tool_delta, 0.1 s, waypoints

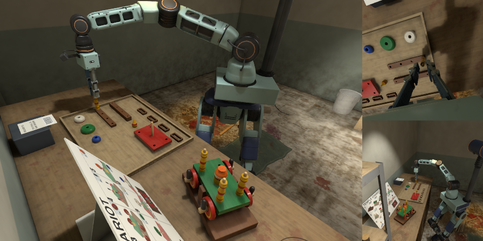R -374 426 824, -1 100 -1, -67 0 75, 24. Base. Camera 535, 3 56 83, 100 -4 0

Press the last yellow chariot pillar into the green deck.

R500500500500500500500
